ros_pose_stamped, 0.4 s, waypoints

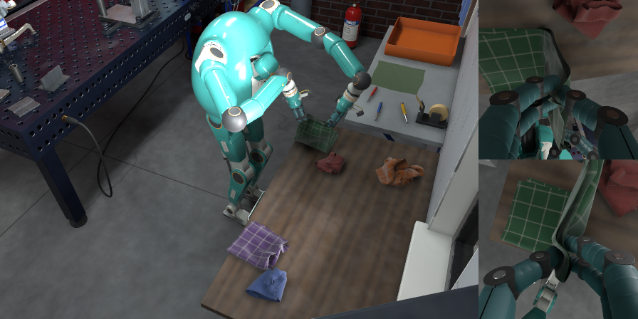R 383 -85 946, 33 25 -91, 45 -89 -8, 0, tips 0 -3 142, 12 8 145, -12 9 145. L 503 -68 947, -35 -20 -92, 5 -98 20, 0, tips 0 5 146, 12 -6 148, -12 -6 147. Base. Camera 970 -1381 2078, -42 58 -70, 83 55 -4
right_pose: {position: {x: 0.3832, y: -0.0848, z: 0.9461}, orientation: {x: -0.953, y: -0.219, z: -0.193, w: 0.087}}
right_gripper: {position: 0.0000}
right_thumb: {thumb_x: 0.0000, thumb_y: -0.0032, thumb_z: 0.1422}
right_index: {index_x: 0.0115, index_y: 0.0077, index_z: 0.1454}
right_middle: {middle_x: -0.0115, middle_y: 0.0089, middle_z: 0.1454}
left_pose: {position: {x: 0.5034, y: -0.0684, z: 0.9468}, orientation: {x: 0.979, y: 0.005, z: -0.177, w: 0.101}}
left_gripper: {position: 0.0000}
left_thumb: {thumb_x: 0.0000, thumb_y: 0.0047, thumb_z: 0.1462}
left_index: {index_x: 0.0115, index_y: -0.0058, index_z: 0.1482}
left_middle: {middle_x: -0.0115, middle_y: -0.0059, middle_z: 0.1470}
base: {forward: 0.0000, left: 0.0000, turn_left: 0.000}

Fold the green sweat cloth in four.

right_pose: {position: {x: 0.3830, y: -0.0873, z: 0.9428}, orientation: {x: -0.953, y: -0.219, z: -0.193, w: 0.086}}
right_thumb: {thumb_x: 0.0000, thumb_y: 0.0123, thumb_z: 0.1331}
right_index: {index_x: 0.0115, index_y: -0.0067, index_z: 0.1379}
right_middle: {middle_x: -0.0115, middle_y: -0.0068, middle_z: 0.1382}
left_pose: {position: {x: 0.5043, y: -0.0707, z: 0.9433}, orientation: {x: 0.979, y: 0.005, z: -0.176, w: 0.100}}
left_thumb: {thumb_x: 0.0000, thumb_y: -0.0089, thumb_z: 0.1391}
left_index: {index_x: 0.0115, index_y: 0.0074, index_z: 0.1422}
left_middle: {middle_x: -0.0115, middle_y: 0.0044, middle_z: 0.1419}
